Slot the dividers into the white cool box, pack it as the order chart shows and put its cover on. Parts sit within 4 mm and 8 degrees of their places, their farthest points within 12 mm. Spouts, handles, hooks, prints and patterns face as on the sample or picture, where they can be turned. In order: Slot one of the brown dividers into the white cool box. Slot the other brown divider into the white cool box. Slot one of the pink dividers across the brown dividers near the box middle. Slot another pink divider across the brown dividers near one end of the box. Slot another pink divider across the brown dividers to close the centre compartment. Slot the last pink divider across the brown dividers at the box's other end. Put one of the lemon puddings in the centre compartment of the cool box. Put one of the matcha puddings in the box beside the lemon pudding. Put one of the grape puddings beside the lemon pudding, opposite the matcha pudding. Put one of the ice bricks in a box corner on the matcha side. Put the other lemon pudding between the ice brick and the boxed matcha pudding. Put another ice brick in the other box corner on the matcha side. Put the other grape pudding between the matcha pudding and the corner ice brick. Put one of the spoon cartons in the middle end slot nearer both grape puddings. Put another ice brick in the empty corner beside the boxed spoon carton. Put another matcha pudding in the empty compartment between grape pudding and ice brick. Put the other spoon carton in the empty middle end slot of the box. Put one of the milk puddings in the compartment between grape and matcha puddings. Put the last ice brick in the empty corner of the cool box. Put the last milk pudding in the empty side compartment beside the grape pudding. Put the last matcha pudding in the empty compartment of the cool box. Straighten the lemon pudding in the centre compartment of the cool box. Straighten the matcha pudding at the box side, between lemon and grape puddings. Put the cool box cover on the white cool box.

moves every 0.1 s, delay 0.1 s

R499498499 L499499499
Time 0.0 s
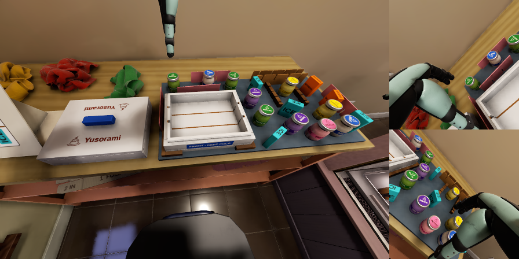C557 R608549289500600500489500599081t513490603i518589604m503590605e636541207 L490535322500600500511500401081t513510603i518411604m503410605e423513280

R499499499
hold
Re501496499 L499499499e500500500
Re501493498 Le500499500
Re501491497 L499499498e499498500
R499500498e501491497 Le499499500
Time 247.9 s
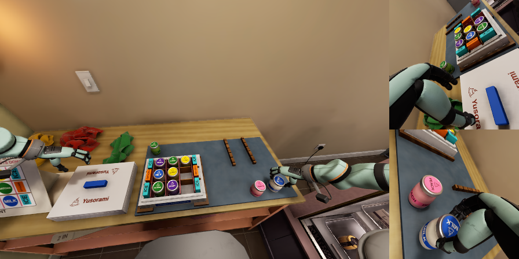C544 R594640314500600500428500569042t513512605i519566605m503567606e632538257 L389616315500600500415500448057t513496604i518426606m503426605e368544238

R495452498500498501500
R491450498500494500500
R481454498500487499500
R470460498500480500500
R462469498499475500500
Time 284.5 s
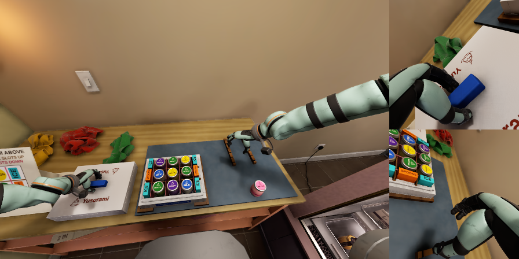C544 R549616338500600501421500561057t513504604i518574605m503574605e604519292 L392649311500600500511500401043t513488604i518433605m503432605e369551244

R518499497e524519485
R522499498e526521481
R536499499e532527471
R549499499e529522466
R554499499
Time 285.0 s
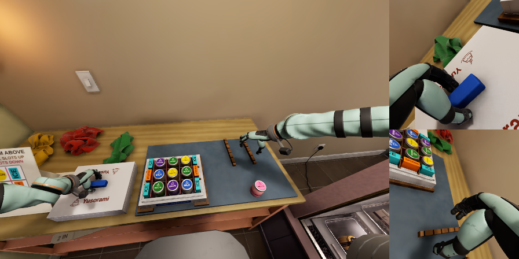C544 R565616338500600500421500561057t513504604i518574605m503574605e621530280 L392649312500600500511500401043t513488604i518433605m503432605e369551245

R551499499
R547499499
R539499499
R528499500
R517499500
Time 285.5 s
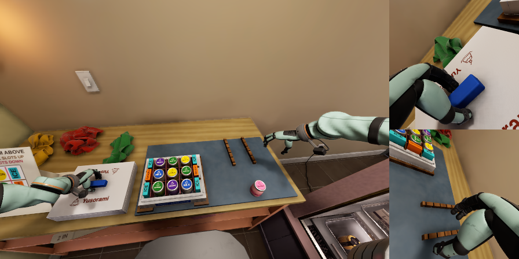C544 R589616338499600500420499561057t513504604i518574605m503574605e628536266 L392648312499600500511500401043t513488604i518433605m503432605e369551245

R508499499
hold
hold
hold
hold
R499498499
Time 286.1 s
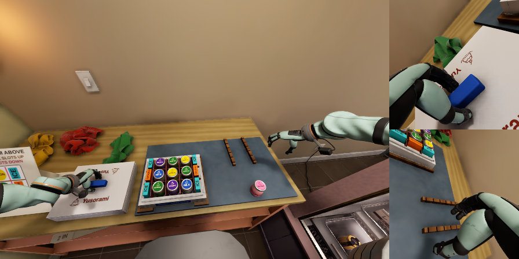C544 R593616338500600500420500561057t513504604i518574605m503574605e629536265 L392648312500600500511500401043t513488604i518433605m503432605e369551245

R498499498
hold
hold
R492494498t500501500i500499500
R482491497
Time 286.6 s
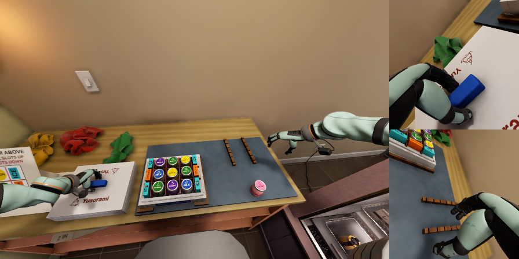C544 R592616338500600500420500561056t513504604i518574605m503574605e629536265 L392648312499600500511500401043t513488604i518433605m503432605e369551245

R469493495
R458497494
R452498493e491491518
R449498493e487489524
R448498492500501501500e485491526
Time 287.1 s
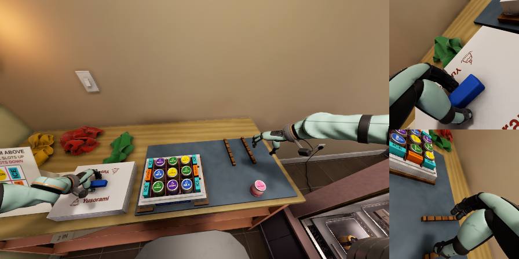C544 R571614335500600500420500561055t513505604i518573605m503574605e627534269 L392648312499600500511500401043t513488604i518433605m503432605e369551245

R448498492e484495528
R448498492e480496531
R449499492e479500532
R449499492
R449498492
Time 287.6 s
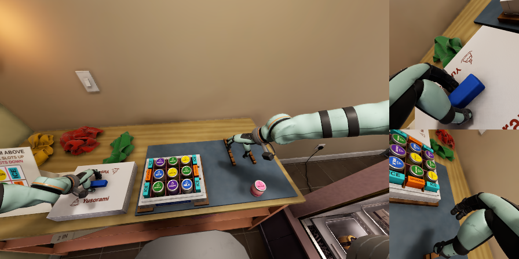C544 R542614331500600500421500561055t513505604i518573605m503574605e617531285 L392649312500600500511500401043t513488604i518433605m503432605e369551245

R449498493500501501500
R449498493
R449499492
R450500492e457505529
R451504492500501500500e455508527
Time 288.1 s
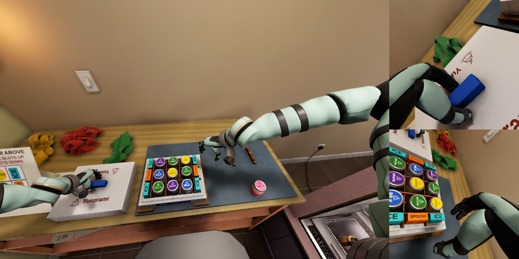C544 R514614327500600500421500562055t513505604i518573605m503574605e600536303 L392649311500600500511500401043t513488604i518433605m503432605e369551244

R453509493e456517525
R462519494e464525519
R475527496e473528513
R488525498e485526507
R497517499e494516503
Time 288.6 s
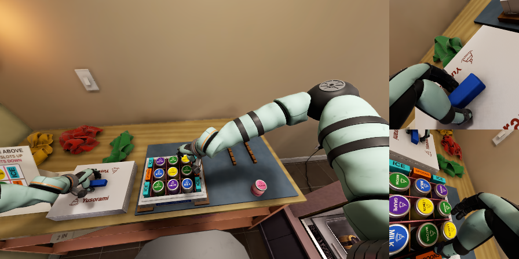C544 R493623324500600499422501562055t513505604i518573605m503574605e579545314 L393648311500600500511500401043t513488604i518433605m503432605e369551244

R501511498
hold
hold
hold
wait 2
R503499499
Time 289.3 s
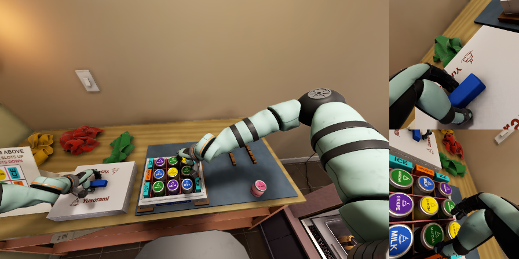C544 R492628324500600500422500562055t513505604i518573605m503574605e577549315 L392648311500600500511500401043t513488604i518433605m503432605e369550244

R503499500
hold
R501498499
hold
hold
R503489499 Lt500495500i500505500m500505500
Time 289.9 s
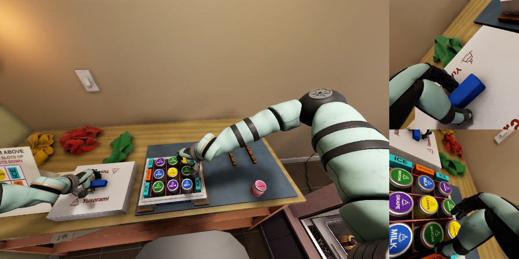C544 R493628324500600500422500562055t513505604i518573605m503574605e577549315 L392648311500600500511500401043t513488604i518433605m503432605e369550244

R507479500
R518474501 Lt500495500i500505500m500505500
R529473502 Lt500496500i500506500m500505500
R541480504 Lt500496500i500506500m500505500
R549489505 Li500506500m500505500
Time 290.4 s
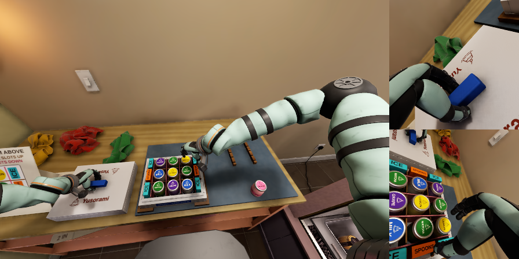C544 R500618325500600500422500562055t513505604i518573605m503574605e586540311 L393648311500600500511500401032t513483604i518439606m503438605e369550244

R552496505500500500500e542488474 Lt500496500i500506500m500505500
R551499506 Lt500496500i500506500m500505500
R551499506 Lt500496500i500504500m500505500
R551500505 Lt500501500i500501499m500505500
R551499505 Lt500493498i500505498m500501499
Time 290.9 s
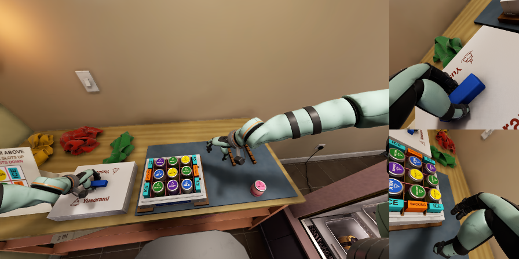C544 R527615329499600500422499562055t513505604i518573605m503574605e608535297 L392649311500600500511500401022t513480605i518446606m503445605e369551244

R551499506 Lt501487497i500509498m500502499
R551499506 Lt502481495i499511497m500503498
R551499506e519499471 L500497499
R551499506 L501491499t501482495i499512496m500505498
R551500506 L502483500
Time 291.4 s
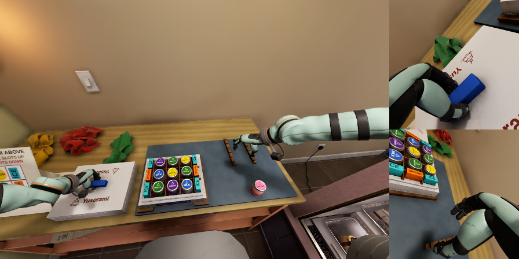C544 R555615333499600500422499563055t513505604i518573605m503574605e621531279 L392648311500600500511500401020t513479604i518447606m503446605e369551244

R551499506 L503472500499500500500
R551499505 L506463500
R547499504 L515457501499500500500
R541499504 L525456502498500500500
R531499504 L534462503497500499500
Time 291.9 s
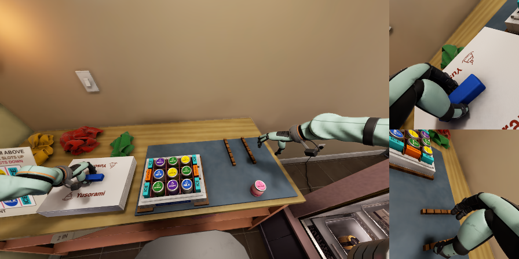C544 R583616336499600500422500562055t513505604i518573605m503574605e629536266 L396632312500600499511499401020t512479604i518447606m503446605e369542239

R520499502 L541470505497500499500
R509499501 L545478506498500500500e507494527
R503499500 L548485506498500500500e510496536
L550491505e514499542
L550495504499500499500
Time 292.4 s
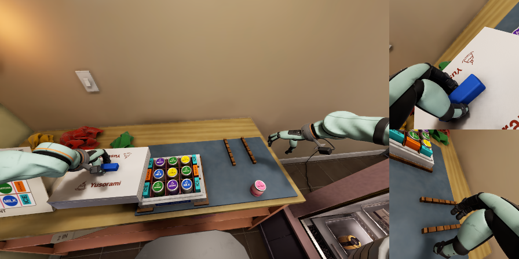C544 R593616338500600500422500562055t513505604i518573605m503574605e629536264 L418618315500600494511494401020t512479604i518447606m503446605e372537250

L550497505
L550498505
L550499504
L550500505502500500500
L550500505503500500500
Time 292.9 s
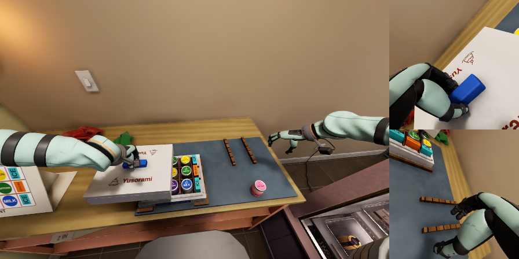C544 R593616338500600500422500562055t513505604i518573605m503574605e629536264 L446617318500600493511493401020t512479604i518447606m503446605e385539275

L549501504e544503538
L545501503503500500500
L539501503504500500500
L528502501
L515503500502500499500
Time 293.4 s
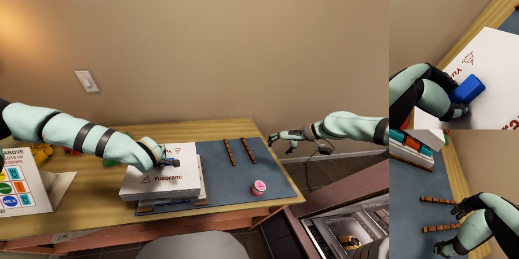C544 R593616338500600500422500562055t513505604i518573605m503574605e629536264 L472618322499600499512499401020t512479604i518447606m503446605e407541294

L505502499
L500500499
Lt503483495m501505498
hold
hold
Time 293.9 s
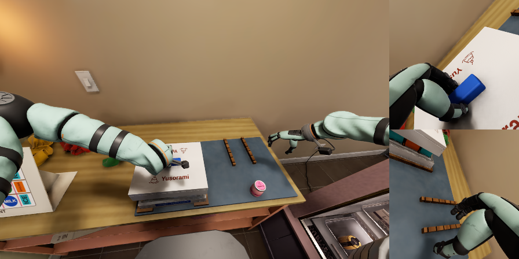C544 R593616338500600500422500562055t513505604i518573605m503574605e629536264 L476620322500600500512500401020t512479604i518447606m503446605e412543297

hold
R498498499
R496498498 L497498499
R497498498
L499499498
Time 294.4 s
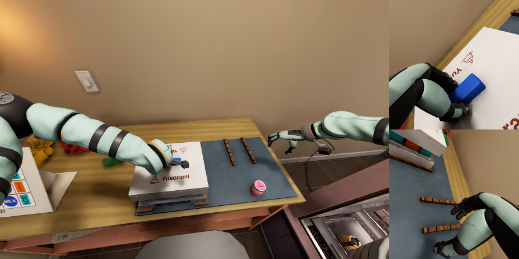C544 R592616338500600500422500562055t513505604i518573605m503574605e629536264 L476619322500600500512500401020t513479604i518447606m504446605e411543296

hold
hold
L500500498501501500500
L500502497502501500500
L500503498
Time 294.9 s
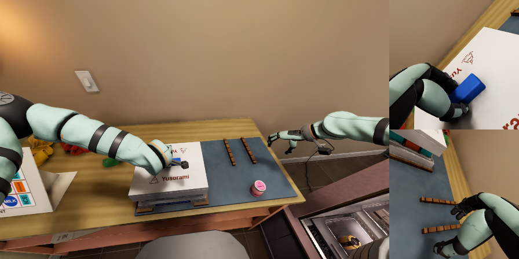C544 R592616338500600500422500562055t513505604i518573605m503574605e629536264 L476620322500600501511501401020t513479604i518447606m504446605e411543296

L499505498
L499508499
L499511499
L499512499
L499510499
